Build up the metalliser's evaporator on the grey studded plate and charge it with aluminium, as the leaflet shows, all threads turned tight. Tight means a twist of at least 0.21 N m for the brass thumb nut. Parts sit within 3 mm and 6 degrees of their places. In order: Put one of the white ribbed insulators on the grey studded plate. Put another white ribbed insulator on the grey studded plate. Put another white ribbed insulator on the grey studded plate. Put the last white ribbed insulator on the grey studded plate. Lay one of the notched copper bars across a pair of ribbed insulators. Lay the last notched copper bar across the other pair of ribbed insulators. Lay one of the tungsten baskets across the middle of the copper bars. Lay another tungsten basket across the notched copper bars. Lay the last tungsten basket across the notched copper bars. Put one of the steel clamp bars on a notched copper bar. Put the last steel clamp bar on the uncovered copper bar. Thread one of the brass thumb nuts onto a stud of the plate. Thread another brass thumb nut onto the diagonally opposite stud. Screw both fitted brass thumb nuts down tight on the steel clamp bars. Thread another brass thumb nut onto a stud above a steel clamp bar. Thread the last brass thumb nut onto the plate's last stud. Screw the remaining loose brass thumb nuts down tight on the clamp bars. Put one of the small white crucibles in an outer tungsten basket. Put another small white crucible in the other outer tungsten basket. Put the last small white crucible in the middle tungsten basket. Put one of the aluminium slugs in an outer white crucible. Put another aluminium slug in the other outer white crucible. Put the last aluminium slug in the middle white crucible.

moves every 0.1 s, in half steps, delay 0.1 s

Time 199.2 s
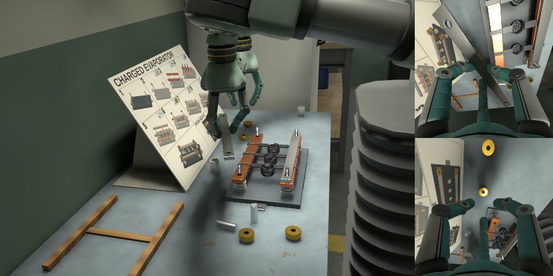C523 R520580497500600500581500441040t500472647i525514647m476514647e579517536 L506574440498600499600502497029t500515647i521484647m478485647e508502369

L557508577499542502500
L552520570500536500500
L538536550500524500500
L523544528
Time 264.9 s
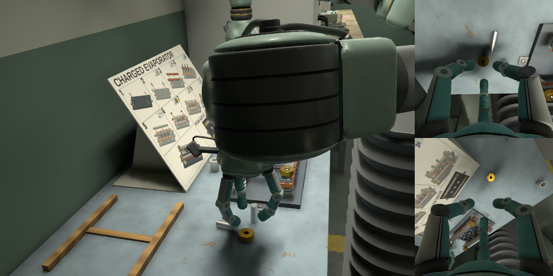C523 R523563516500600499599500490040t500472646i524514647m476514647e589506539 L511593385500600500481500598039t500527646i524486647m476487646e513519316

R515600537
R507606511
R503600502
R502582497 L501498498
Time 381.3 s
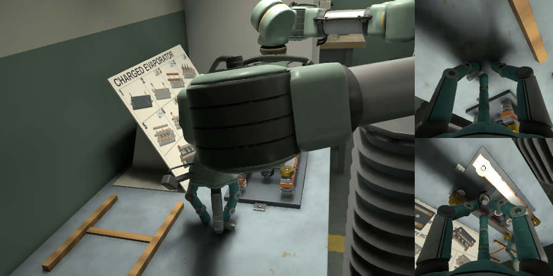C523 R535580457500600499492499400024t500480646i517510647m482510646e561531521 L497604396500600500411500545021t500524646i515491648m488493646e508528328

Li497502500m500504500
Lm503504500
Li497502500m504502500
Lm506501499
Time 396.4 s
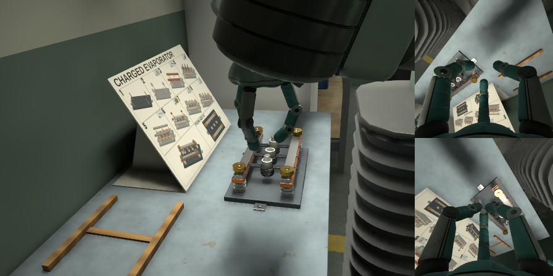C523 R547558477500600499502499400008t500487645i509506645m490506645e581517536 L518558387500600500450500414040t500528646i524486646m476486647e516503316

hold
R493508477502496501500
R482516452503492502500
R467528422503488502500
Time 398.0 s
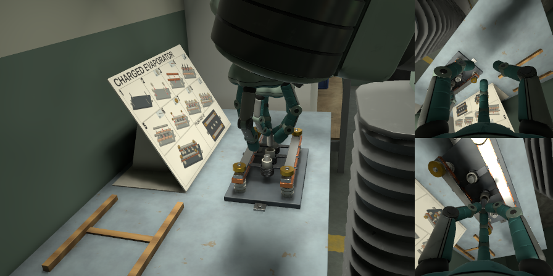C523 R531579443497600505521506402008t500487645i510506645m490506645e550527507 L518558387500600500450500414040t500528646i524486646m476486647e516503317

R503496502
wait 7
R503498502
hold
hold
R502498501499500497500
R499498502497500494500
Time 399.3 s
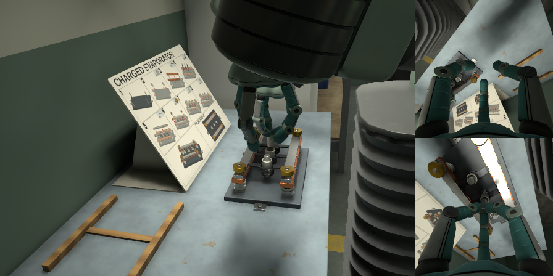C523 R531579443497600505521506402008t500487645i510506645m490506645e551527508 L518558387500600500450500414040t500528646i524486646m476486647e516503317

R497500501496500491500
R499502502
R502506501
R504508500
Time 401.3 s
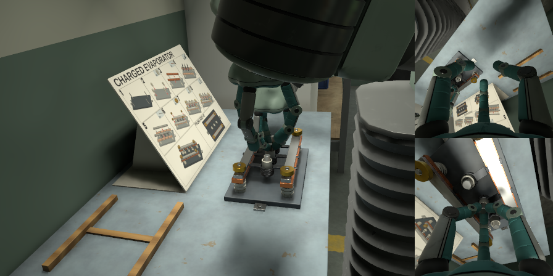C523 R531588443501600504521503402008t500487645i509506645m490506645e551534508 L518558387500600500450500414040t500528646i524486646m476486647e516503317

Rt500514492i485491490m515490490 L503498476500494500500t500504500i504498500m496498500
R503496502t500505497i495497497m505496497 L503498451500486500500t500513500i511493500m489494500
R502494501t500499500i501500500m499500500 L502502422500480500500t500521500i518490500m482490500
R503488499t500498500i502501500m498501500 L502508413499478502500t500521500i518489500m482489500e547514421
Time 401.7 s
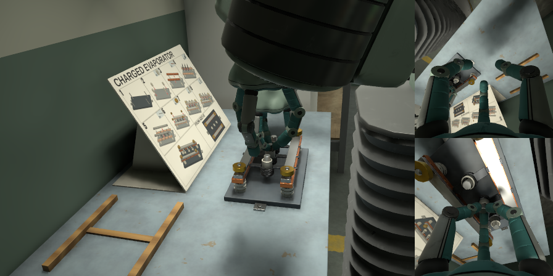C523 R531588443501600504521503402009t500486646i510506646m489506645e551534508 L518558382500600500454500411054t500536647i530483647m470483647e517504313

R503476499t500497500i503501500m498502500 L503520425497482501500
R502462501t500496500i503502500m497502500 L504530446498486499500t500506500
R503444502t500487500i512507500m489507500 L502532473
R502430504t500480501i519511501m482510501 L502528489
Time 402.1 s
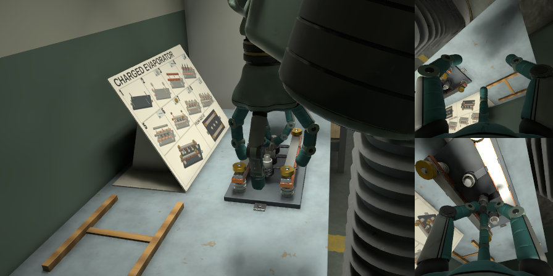C523 R531584443501600504521503402017t500482646i513508646m487508645e551532508 L518562369500600500464500407089t500553647i545474646m455474647e525507300

R506412510499504502500t500474501i524514501m476513501 L503518499499500502500
R509404519497506501500t500474501i525514501m475514501
R517414542496508502500
R523438563497508501500 L503496502
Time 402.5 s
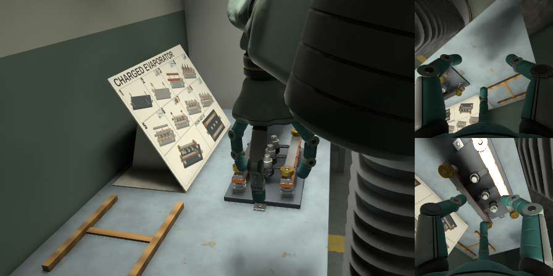C523 R531569445500600503519503402076t500452647i539523647m461522647e552522509 L518566368500600500464499407089t500553647i546473646m455473647e525510299

R526466574497506501500
R523484567497506501500e547504558
R519496551497504501500
R513500533
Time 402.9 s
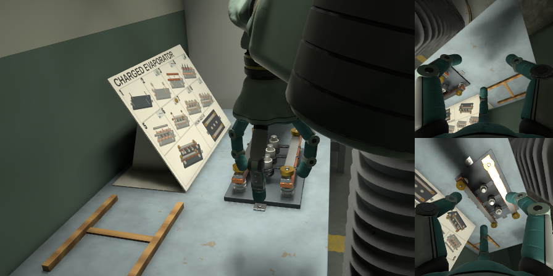C523 R535563457499600501515501401089t500447647i545526647m455526647e560518519 L518566368500600499464499407089t500553647i546473646m455473647e525510299

R508498518
hold
hold
hold
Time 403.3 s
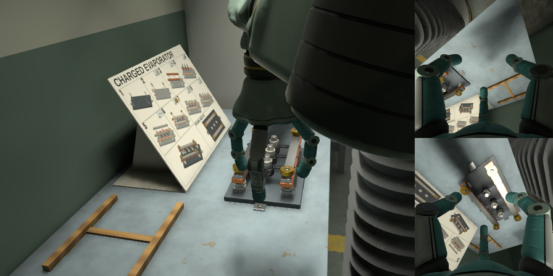C523 R536563460500600500514500401089t500447647i545526647m455526647e563519523 L518566368500600499464499407089t500553647i546473646m455473647e525510299

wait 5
L502496504
hold
hold
hold
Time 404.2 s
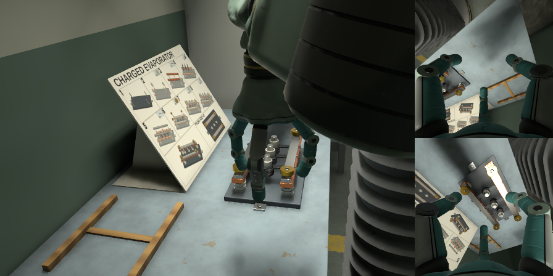C523 R536563460500600500514500401089t500447647i545526647m455526647e563519523 L518566368500600499464499407089t500553647i546473646m455473647e525509299

hold
hold
hold
hold
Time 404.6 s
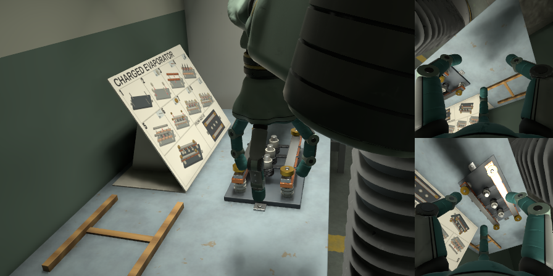C523 R536563460500600500514500401089t500447647i545526647m455526647e563519523 L518566369500600499464499407089t500553647i546473646m455473647e525509299

hold
hold
hold
hold
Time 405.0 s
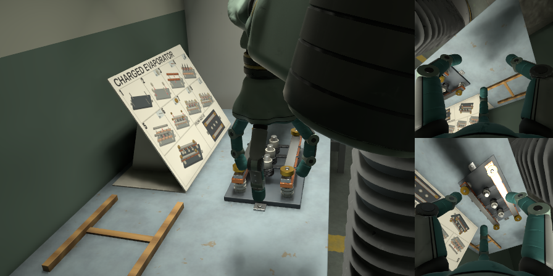C523 R536563460500600500514500401089t500447647i545526647m455526647e563519523 L518566369500600499464499407089t500553647i546473646m455473647e525509299

done
